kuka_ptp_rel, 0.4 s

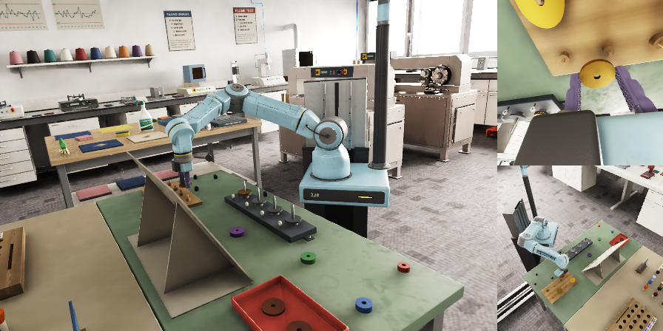R joints -85 -67 -108 89 -91 87 2, 363 -484 67, 0 0 -100, -64 -77 0, 47. Torso joints 525. Base. Camera 1408 132 481, -90 -32 -29, -31 95 -8

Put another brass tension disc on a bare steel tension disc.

PTP_REL {A1 -0.14, A2 3.19, A3 5.67, A4 13.46, A5 -0.02, A6 -0.65, A7 14.64}
GRIP(37.0)
